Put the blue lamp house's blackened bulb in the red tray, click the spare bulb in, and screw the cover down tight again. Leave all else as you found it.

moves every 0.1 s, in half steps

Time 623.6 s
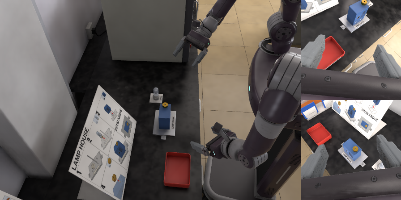C549 R535679463440554441426490567094e606590491 L546701378455559567581495558094e580599349

R503498502 L502498501
R507500508511490506500 L501498508494510505500
R509504517526476515500 L501496518485528513500
R514508531543460526500 L500494533476550524500
R520510543557446534500 L497492543468568536500
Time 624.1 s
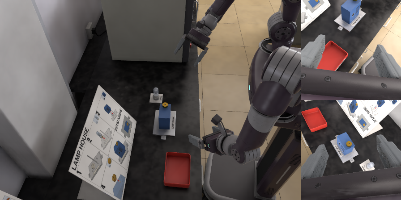C549 R537681467445559442417465544094e607590493 L545700383466563569593513534094e578597353

R523512546565438540500 L495490549465580542500
R523512546568432540500 L495490549467584543500
R523512546566430536500 L496492548469586544500
R522510547564428534500 L496492545472586546500
R522512547563426533500 L496490545476586544500
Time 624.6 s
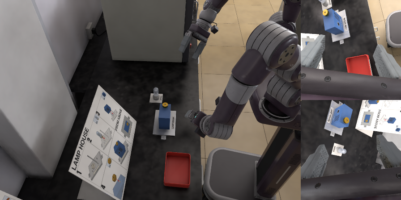C549 R542684478455573448431435468094e610589495 L543699394489575566579547460094e573592369

R523512546561422532500 L494490544479588544500
R523510546561420529500 L493490545480588545500
R525510547559420528500 L491490544483588545500
R525510547557418524500 L491490544484590543500
R523512546557416521500 L491490544485590542500
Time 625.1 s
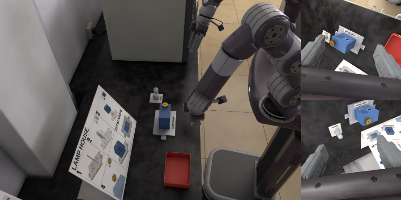C549 R547687490465586462498459409094e613589496 L541697406506586551500551414094e572588384

R519510545552418517500 L490490543488590541500
R519508540546422515500 L489490544491592541500
R517506533537434511500 L487490546491592541500
R513504525528454506500 L487490546491592538500
R509502515516474502500 L487488546491592538500
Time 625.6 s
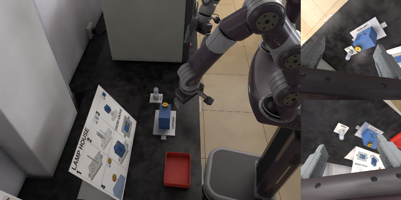C549 R551689501473594478561499421094e614589496 L536694420509594532414523455094e574586396

L486488547492594537500
L485488549492594537500
R503498500500500500500 L482488549493594535500
L482486549493594535500
L483486552492594534500
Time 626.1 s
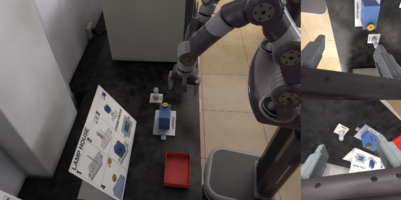C549 R551689501474594478563500422094e614589495 L531691433499598520409491540094e577586405

L483488552490594533500
L481488554490594533500
L480486555489594534500
L480484558487594533500
L483486555487590530500
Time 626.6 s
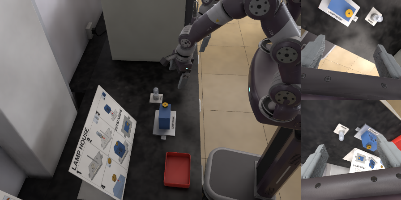C549 R551689501474594478563500422094e614589495 L525688448484598515479482596094e580586413

L485488549488580529500
L486488537492564524500
L492492527492544517500
L496494515495524509500
hold
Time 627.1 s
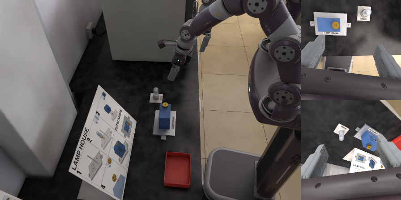C549 R551689501474594478563499422094e614589495 L522686456476596515524491597094e580587417

L501498498502502501500
hold
L501498498
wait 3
R502498497 L502498497
hold
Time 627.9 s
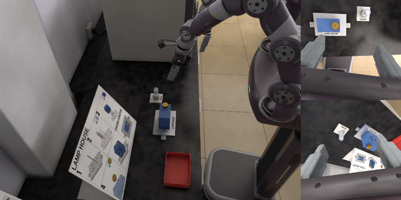C549 R551689501474594478563499422094e614589495 L522686456476596516525490596094e581587417

L504498498
R504498498
hold
hold
R501506498e500508500 L501506498e500510500
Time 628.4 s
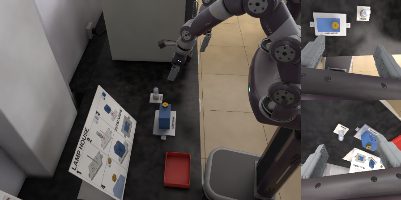C549 R551689501474594478563500422094e614589495 L523686456476596516525490596094e581587417

R501520498e500522500 L501520498e500522500
R501534498e500536500 L501534498e499536502
R501546498e497544500 L501546498e496544502
R501552498e494548501 L501552498e495548504
R501546498e497544500 L501546498e499546502
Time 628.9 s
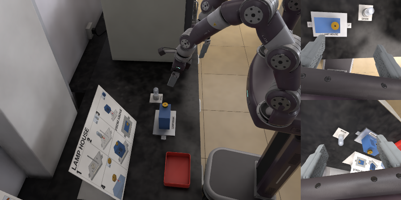C549 R551699501474594478563499422094e613598496 L522696456476596516525490596094e580596417

R503542500e500544500 L504542498e500544500
R503540500e500542500 L504540498e500542500
R503538500e500542500 L501538498e499542502
R501540498e500542500 L501540498e499542502
R501540498e500542500 L501540498e500542500
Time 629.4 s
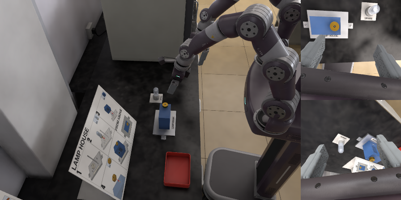C549 R551710501474594478563499422094e613610496 L522707456476596516525490596094e580608417

R501540498e500542500 L501542498e500544500
R501538498e501542498 L501538498e500544500
R501532498e504540498 L503530500e504540498
R501518498e505526496 L503518500e505528496
hold
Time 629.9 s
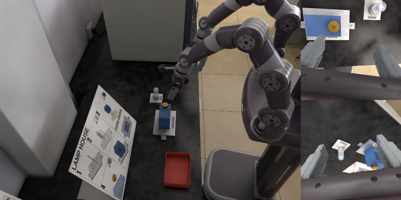C549 R551720501474594478563499422094e614620495 L523717456476596516525490596094e581618417

hold
hold
L501500498
hold
B501498504
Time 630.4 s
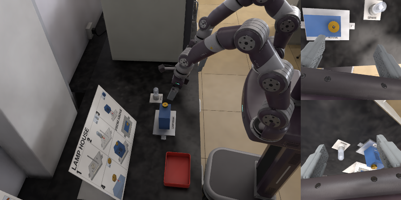C549 R551720501474594478563499422094e614620495 L522717456476596516525490596094e581618417

B505491518
B511483535
B516477548
R500502507500500500500 B517475550
B514479543
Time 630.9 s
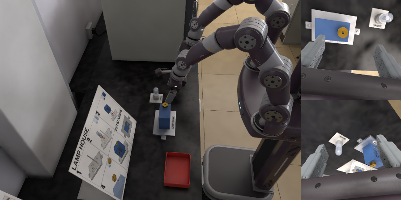C549 R540720499477594475572500431094e603620501 L517717451474596513513490599094e580618419

B508487526
hold
hold
hold
hold
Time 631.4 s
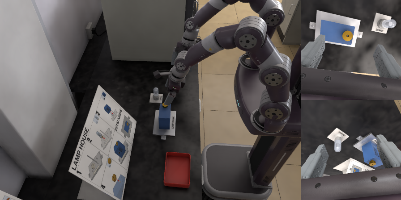C549 R537720498477594474576500434094e600620503 L516717448473596512508490599094e580618420

R498502503
hold
hold
hold
L500518497495504491460
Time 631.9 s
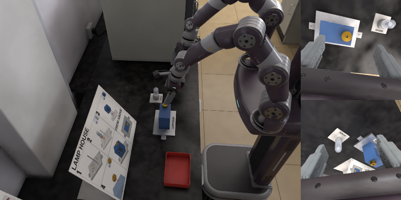C549 R536720498478594474575500434094e599620503 L516717449473596512508490599094e580618420

L496540499487508477460
L493558500485510471464
L494562498485512471500
L497554498488508476500
L500540497493504487500
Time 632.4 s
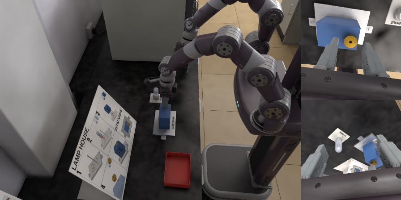C549 R536720498478594474575500434094e599620503 L514731449497600501515499599046e565630426

L501532498498502496500
L503528500501502498500
L501516498
L501504498500500500460
L501498498499500502460
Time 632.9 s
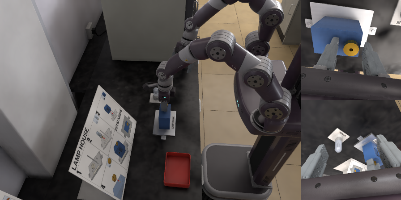C549 R536720498478594474575500434094e600620503 L514737449500600500517500599046e562634428

L503498500499500502465
hold
L503498500500500500500
hold
hold
L503498500500450500500
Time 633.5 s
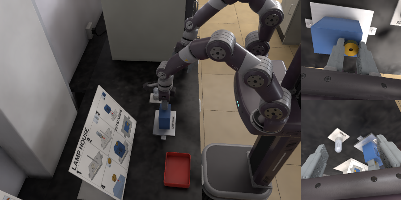C549 R536720498478594474575500434094e600620503 L514737449500600500513500599027e562634428

L503498500500400500500
L501498498500380500500
L501498498500380500500
L501498498500380500500
L501498498500380500500
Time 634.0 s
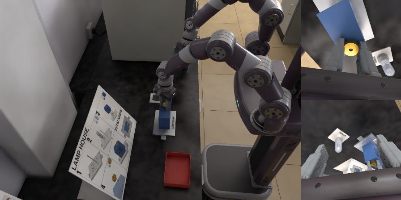C549 R536720498478594474575500434094e600620503 L514737449500600500417500556027e562634428

L501498498500380500500
L502498497500380500500
L504498498500380500500
L504498498500380500500
L504498498500380500500
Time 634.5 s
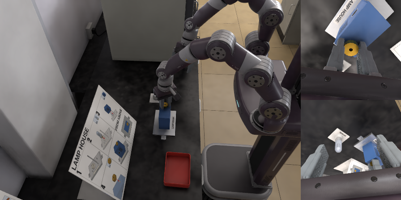C549 R536720498478594474575500434094e600620503 L514737449500600500413500450027e562634428

L504498498500380500500
L504498498500378500500
L504498498500378500500
L504498498500380500500
L504498498500380500500
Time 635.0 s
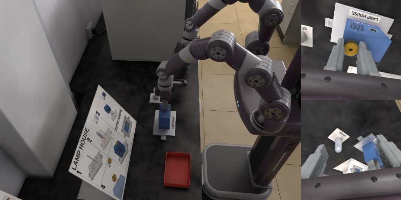C549 R536720498478594474575500434094e600620503 L514737449500600500507500400027e562634428

L504498498500380500500
L504498498500380500500
L504498498500380500500
L503498500500380500500
L503498500500380500500
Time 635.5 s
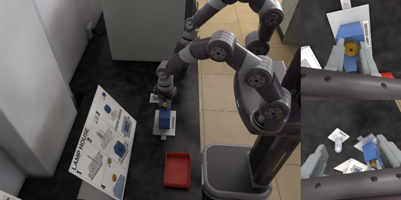C549 R536720498478594474575500434094e600620503 L514737449500600500588500453027e562635428

L503498500500380500500
L503498500500380500500
L503498500500380500500
L503498500500378500500
L503498500500388500500
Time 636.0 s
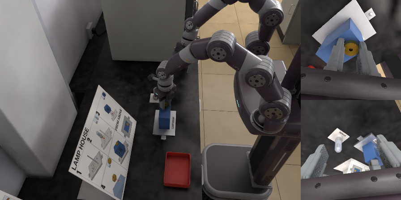C549 R536720498478594474575500434094e600620503 L514737449500600500574500567027e562635428

L503498500500430500500
L503498500500474500500
hold
hold
L503498500500506500511
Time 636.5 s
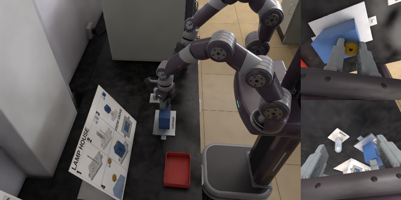C549 R536720498478594474575500434094e600620503 L514737449500600500558500581027e562635428

L503498500500518500500
L503498500500558500500
L501498498500598500500
L501498498500616500500
L501498498500618500500
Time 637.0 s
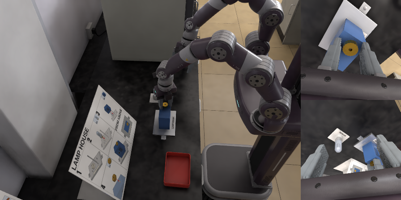C549 R536720498478594474575500434094e599620503 L514737449500600500598500521038e562635428

L501498498501618498500
L501498498501618498500
L501500498500620500500
L503500500502620501500
L503498500500618500500
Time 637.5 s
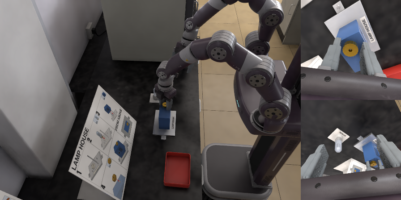C549 R536720498478594474575500434094e599620503 L514737449500600500562500422038e562635428

L501498498500618500500
L501498498500620500500
L501498498500620500500
L501498498500618500500
L503498500500618500500
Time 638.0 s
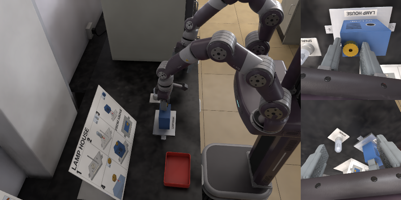C549 R536720498478594474575500434094e599620503 L514737449500600500468500405038e562635427

L503498500500620500500
L501498498500620500500
L501498498500618500500
L503498500500618500500
L503498500500618500500
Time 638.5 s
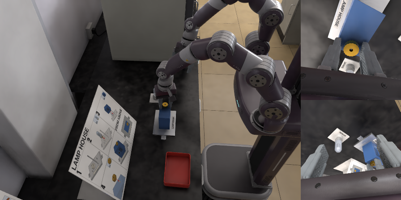C549 R536720498478594474575500434094e599620503 L514737449500600500400500497038e562635427

L501498498500618500500
Re500502500 L501498498500620500500e495496504
L501500498500612500462
L503500500502570501500
hold
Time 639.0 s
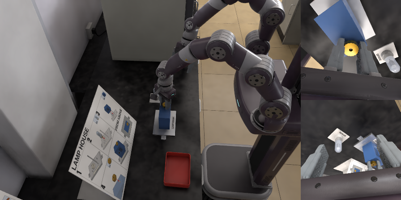C549 R536720498478594474576500434094e600620503 L514737449500600500433500574026e562634428

L503498500500504500500
L503498500500492500500
L503498500500450500500
L503498500500404500500
L503498500500382500500
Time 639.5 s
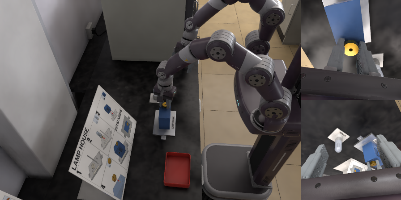C549 R536720498478594474575500434094e600620503 L514737449500600500407500536026e562634428

L503498500500380500500
L503498500500380500500
L503498500500380500500
L504498498500380500500
L504498498500380500500
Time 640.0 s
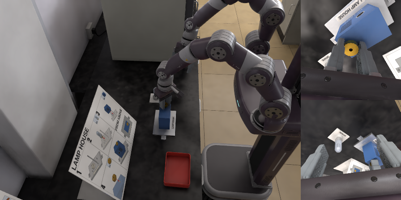C549 R536720498478594474575500434094e600620503 L514737449500600501427500432026e562634427

L504498498498380499500
L503498500498380499500
L503498500500380500500
L503498500500380500500
L503498500500380500500
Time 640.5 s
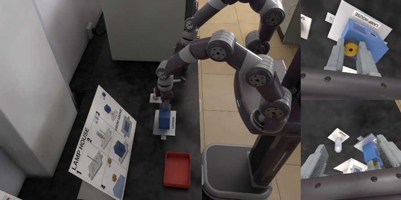C549 R536720498478594474575500434094e600620503 L514737449500600500518500402026e562634428

L503498500500378500500
L503498500500378500500
L504498498500380500500
L504498498500380500500
L504498498500380500500
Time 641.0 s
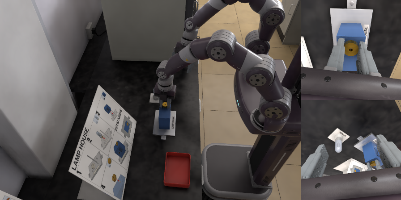C549 R536720498478594474575500434094e600620503 L514737449500600500599500485026e562634427

L504498498500380500500
L504498498500380500500
L503498500500380500500
L503498500500388500500
L504498498500428500500
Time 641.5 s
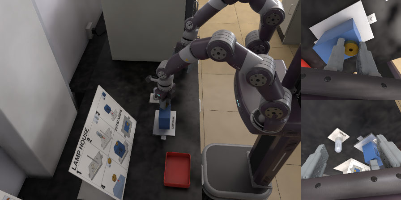C549 R536720498478594474575500434094e600620503 L514737449500600500562500578026e562634428

hold
hold
hold
L503498500500506500512
L503498500500520500500
L501498498500558500500
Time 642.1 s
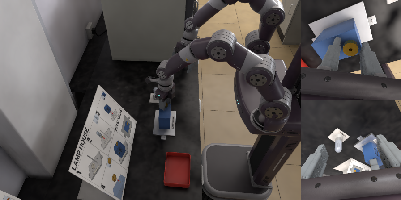C549 R536720498478594474575500434094e600620503 L514737449500600500563500578038e562634428

L501498498500598500500
L501500498500616500500
L501498498500618500500
L501498498500618500500
L501498498500620500500
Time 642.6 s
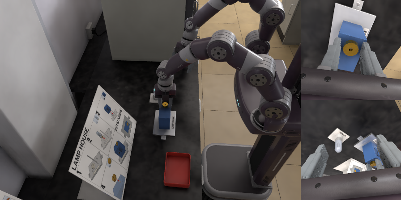C549 R536720498478594474575500434094e600620503 L514737449500600500599500488038e562634428

L501498498500620500500
L503498500501618498500
L503498500501618498500
L501498498500620500500
L501498498500620500500
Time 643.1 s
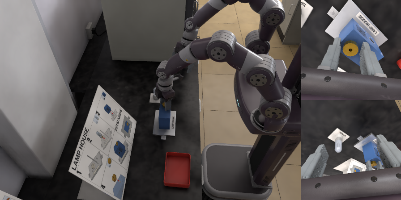C549 R536720498478594474575500434094e600620503 L514737449500600500533500406038e562635427

L503498500500618500500
L503498500500618500500
L501498498500620500500
L501498498500620500500
L501500498500618500500
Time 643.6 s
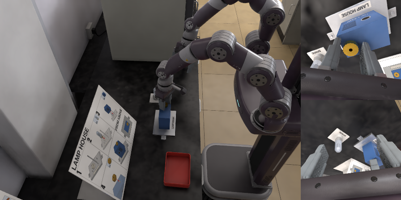C549 R536720498478594474575500434094e600620503 L514737449500600500430500428038e562635427

L503498500500618500500
L503498500500620500500
L501498498500620500500
L501500498502618501500
L501500498502618501500
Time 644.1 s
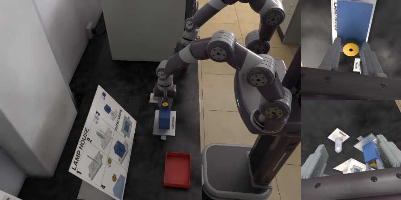C549 R536720498478594474575500434094e600620503 L514737449500600500405500530038e562635427

L501498498500610500462
L503496500500570500500
L503498500500526500500
hold
L503498500500492500500
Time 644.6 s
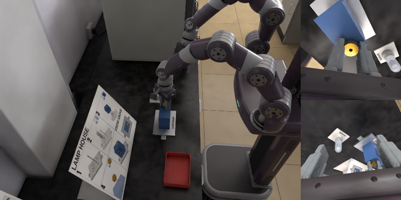C549 R536720498478594474575500434094e600620503 L514737449500600500434500575026e562635427

L503498500500450500500
L503498500500404500500
L503498500500384500500
L503498500500380500500
L503498500500380500500
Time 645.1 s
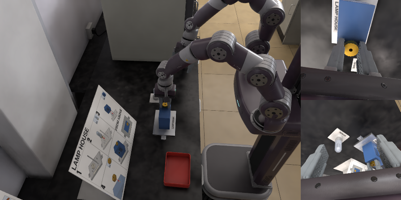C549 R536720498478594474575500434094e600620503 L514737449500600500400500504026e562635427

L503498500500380500500
L503498500500380500500
L503498500500378500500
L503498500500380500500
L501498498500380500500
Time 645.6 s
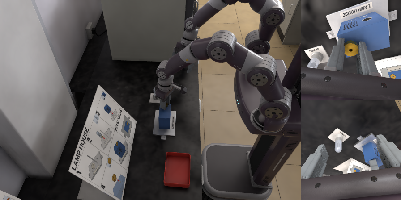C549 R536720498478594474575500434094e600620503 L514737449500600500453500412026e562635427

L501498498500380500500
L501498498500380500500
L501498498500380500500
L501498498500378500500
L501498498500378500500
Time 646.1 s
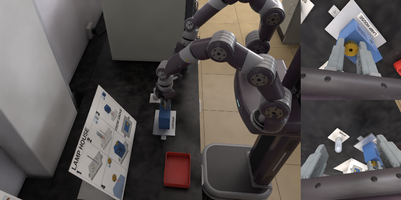C549 R536720498478594474575500434094e600620503 L514737449500600500559500420026e562635427

L501498498500380500500
L501498498500380500500
L501498498500380500500
L502498497500380500500
L502498497500380500500
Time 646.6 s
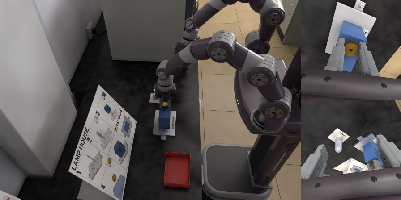C549 R536720498478594474575500434094e600620503 L514736449500600500600500507026e562635427

L502498497498380499500
L502498497498388499500
L504498498500430500500
L504498498500474500500
hold
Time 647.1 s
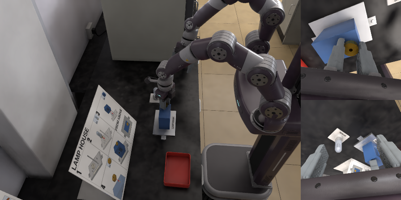C549 R536720498478594474575500434094e600620503 L514736449500600500558500581026e563635427

hold
L503498500500506500512
L501498498500520500500
L501498498500558500500
L501498498500596500500
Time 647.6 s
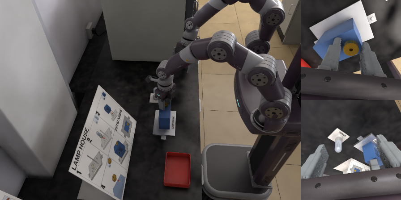C549 R536720498478594474575500434094e600620503 L514736449500600500573500568038e563635427

L503498500500616500500
L503498500500620500500
L501498498500620500500
L501498498500618500500
L501498498500618500500
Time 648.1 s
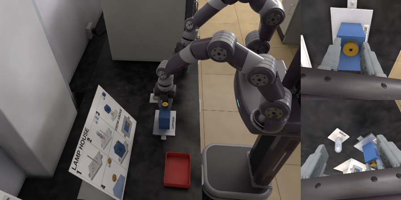C549 R536720498478594474575500434094e600620503 L514736449500600500594500466038e563635427

L501498498500618500500
L501498498501618498500
L503498500501620498500
L503498500500620500500
L501500498500618500500
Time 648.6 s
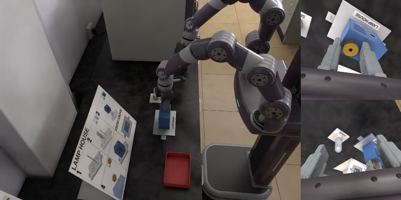C549 R536720498478594474575500434094e600620503 L514736449500600500512500401038e563635427

L501498498500618500500
L500498500500620500500
L503498500500620500500
L503498500500618500500
L501498498500618500500
